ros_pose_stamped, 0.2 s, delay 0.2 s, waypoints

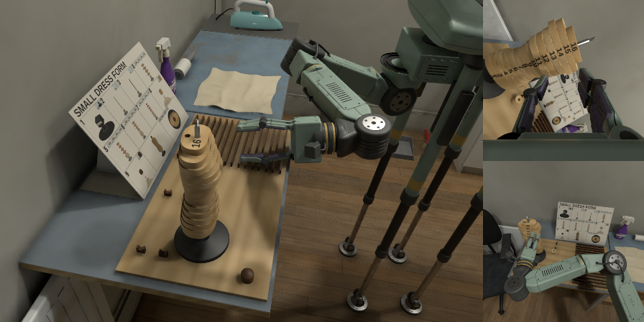R 660 463 294, 99 2 -15, 14 -35 93, 54. Base. Camera 643 1059 756, 3 -76 -65, -100 -8 4
pose: {position: {x: 0.6597, y: 0.4630, z: 0.2940}, orientation: {x: 0.619, y: 0.437, z: 0.540, w: 0.366}}
gripper: {position: 0.0536}
base: {forward: 0.0000, left: 0.0000, turn_left: 0.000}

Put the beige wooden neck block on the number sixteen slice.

pose: {position: {x: 0.6643, y: 0.4313, z: 0.2501}, orientation: {x: 0.703, y: 0.366, z: 0.548, w: 0.269}}
base: {forward: 0.0001, left: -0.0001, turn_left: 0.000}
